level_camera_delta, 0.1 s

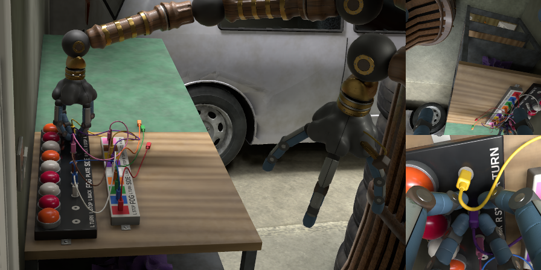R -320 832 1747, 0 100 -6, 73 -4 -68, 25, tips 0 -23 179, 22 0 179, -1 21 178, -21 2 178. L 287 563 1050, -9 98 19, -35 15 -93, 195, tips 0 110 179, 110 0 179, 0 -110 179, -110 0 179. Base. Camera 885, 4 42 91, 100 -10 0

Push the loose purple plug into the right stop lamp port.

R500502503500500500513t500489500i512500500m483503492r500513491 L499500501 B500500500
